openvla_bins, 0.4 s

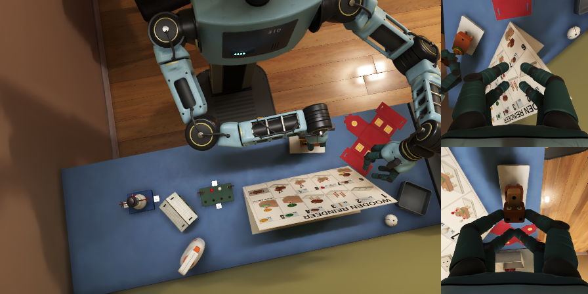R 316 -38 1017, 28 16 95, -2 -98 18, 27, tips 19 -22 131, 19 22 131, -19 5 130, -19 -6 130. L 456 60 904, -19 37 91, 67 72 -16, 17, tips 18 17 131, 19 -16 131, -19 -17 131, -19 16 131. Base. Camera 1869, 0 -18 -98

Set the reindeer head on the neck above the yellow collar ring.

128 129 136 128 126 128 29 128 128 128 128 128 128 128 128 128 128 128 128 128 128 128 128 128 128 38 128 128 128 128 128 128 128 128 128 128 128 128 128 128 128
